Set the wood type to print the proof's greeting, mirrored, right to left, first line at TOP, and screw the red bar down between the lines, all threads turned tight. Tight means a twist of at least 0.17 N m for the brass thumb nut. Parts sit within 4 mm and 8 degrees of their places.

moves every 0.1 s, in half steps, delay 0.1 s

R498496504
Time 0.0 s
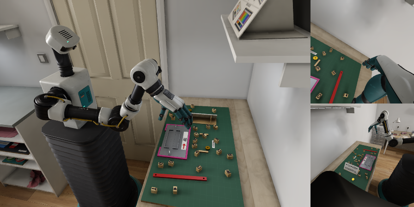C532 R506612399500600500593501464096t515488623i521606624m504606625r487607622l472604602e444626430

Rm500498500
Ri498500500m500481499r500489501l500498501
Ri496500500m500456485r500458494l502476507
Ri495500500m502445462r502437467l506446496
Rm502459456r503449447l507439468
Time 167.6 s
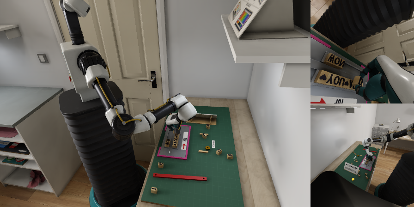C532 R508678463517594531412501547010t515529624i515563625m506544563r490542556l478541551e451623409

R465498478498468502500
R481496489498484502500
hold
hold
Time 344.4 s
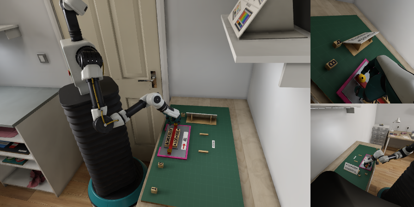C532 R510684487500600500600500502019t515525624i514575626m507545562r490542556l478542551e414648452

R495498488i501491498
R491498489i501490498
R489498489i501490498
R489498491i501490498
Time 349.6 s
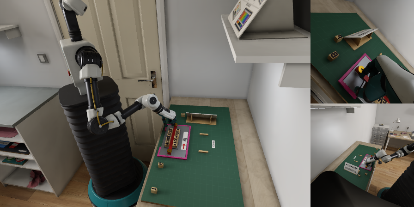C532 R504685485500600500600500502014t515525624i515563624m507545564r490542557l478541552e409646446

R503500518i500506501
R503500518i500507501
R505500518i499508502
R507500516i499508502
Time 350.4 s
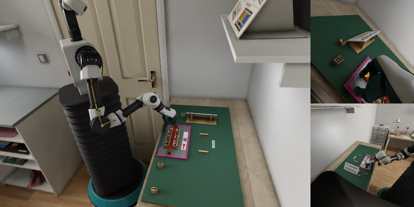C532 R505685490500600500600500502015t515525624i516565625m507545564r490542557l478541552e409650454

R516498507i499510501
R514498501i498509501
R512498495
R512498493
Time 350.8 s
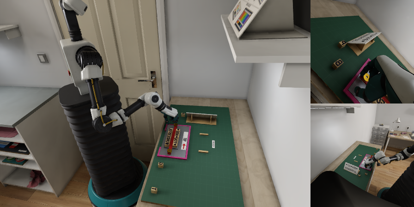C532 R507685491500600500600500502018t515525624i515571626m507545564r490542557l478541552e411651456

R511498491i499502500
R509498489i499500500
R507498488i499498500
R503498486i499497500
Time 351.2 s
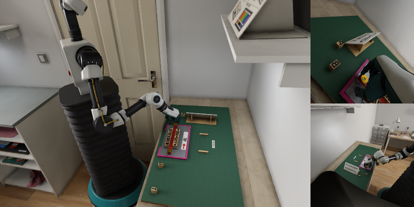C532 R509685489500600500600500502020t515525624i515574626m507545564r490542557l478541552e413650454

R499500486i500495499
R497500486i500494499
R497498486i500493499
R497498486i500491499
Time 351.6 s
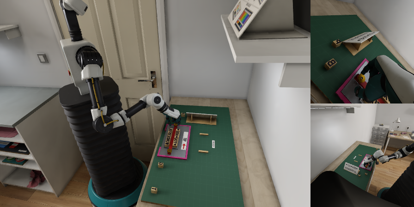C532 R510685487500600500600500502020t515524624i514574626m507545564r490542557l478541552e414648451

R493498488i501490498
R489498491i501490498
R487498491i501490498
R487498491i501490498
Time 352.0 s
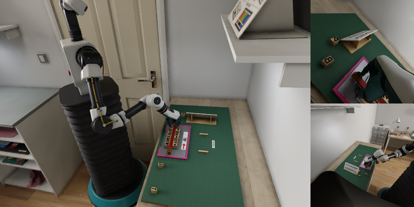C532 R509685484500600500600500502019t515524624i514571625m507545564r490542557l478541552e414646447

R488498493i502489498
R486498499
R486496505
R485496509
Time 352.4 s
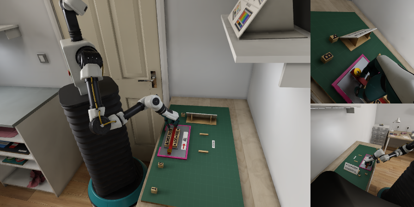C532 R507685482500600500600500502016t515524624i515565625m507545564r490542557l478541552e412644444

R487498509
R487498509i501498500
R491498511
R495498514i500502501
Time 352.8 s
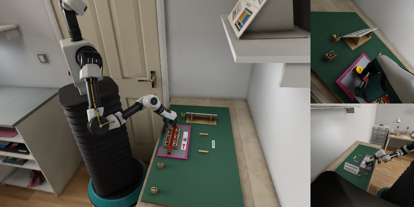C532 R505685483500600500600500502014t515525624i516561624m507545564r490542557l478541552e410645444

R497498516i499504501
R497498516i499506501
R497498514i499507501
R499498516i499507501
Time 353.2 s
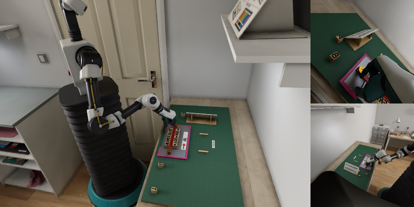C532 R504685486500600500600500502014t515525624i516563624m507545564r490542557l478541552e409646447

R503500516i499507501
R507500516i499507501
R509500515i499508501
R511500513
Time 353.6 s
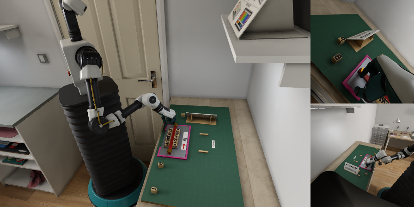C532 R504685488500600500600500502015t515525624i515564624m507545564r490542557l478541552e408648451

R511500513i499510502
R511498513
R515498509i499511502
R516498503
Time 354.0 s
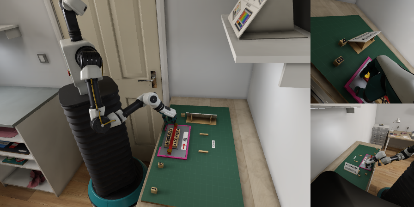C532 R505685490500600500600500502016t515525624i515566625m507545564r490542557l478541552e409650455

R516498499i499509501
R516498497
R514498495
R509498491i499503500
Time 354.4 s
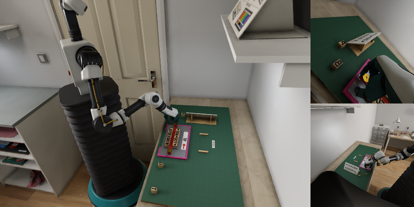C532 R508685490500600500600500502019t515525624i515573626m507545564r490542557l478541552e411650456

R505498490i499500499
R503498490i500497499
R503498490i500495499
R503498490i500494499
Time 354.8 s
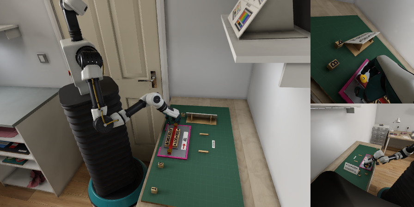C532 R509685488500600500600500502021t515524624i515575625m507545564r490542557l478541552e413649454

R501498488i500493499
R497498488i500492499
R493498486i500491499
R491498487i500490499
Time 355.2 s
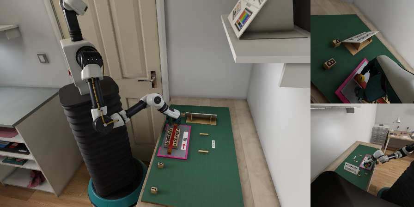C532 R510685486500600500600500502020t515524624i515573625m507545564r490542557l478541552e414648450

R491498489i501490499
R491498491i501489499
R490498493
R486498497i501490498
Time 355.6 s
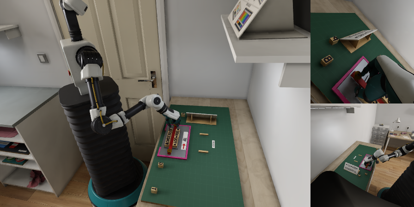C532 R509685483500600500600500502018t515524624i514570626m507545564r490542557l478541552e413646446

R484498499
R484496503i501491498
R484496505i501492498
R487496509
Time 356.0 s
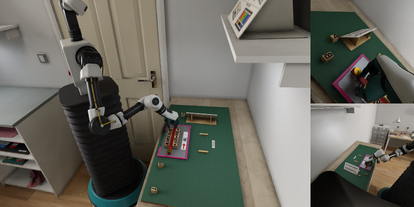C532 R507685482500600500600500502016t515525624i515566625m507545564r490542557l478541552e412644444

R489498511i501498499
R493498512i500505501m500498503r500499502l501499502
R493498512i499508502m500499504r500497503l501499505
R493498514i499508502m500500503r500499506
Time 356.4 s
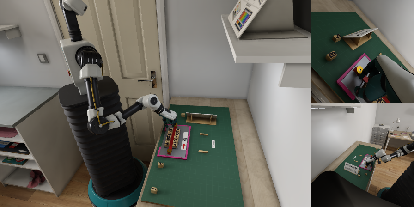C532 R505685484500600500600500502013t515525624i516562624m507544566r490541558l478540553e410645445

R495498516i499508502m500500502r500501504
R499498518i500507501m500500502r500501503l500500502
R503500522i500507501l500500501
R505500524m500500502
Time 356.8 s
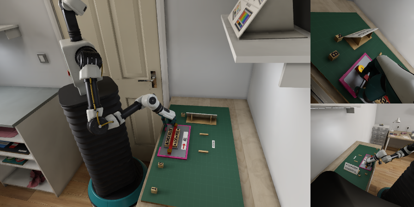C532 R503685485500600499600500501015t515525624i515566625m507544569r490541563l478540557e408647447

R507498524i500508501m500500502
R502498498
Ri500509501
hold
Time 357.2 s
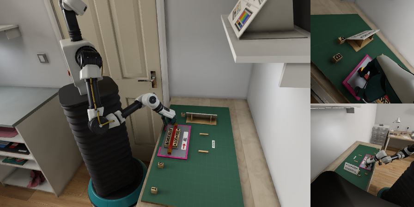C532 R503685487500600500600500502015t515525624i516566625m507543571r490540564l478540557e408648451

Ri498509501
Ri498510501
hold
R504496500498498500500t500498500i497513501m499500502r500500501l501500501
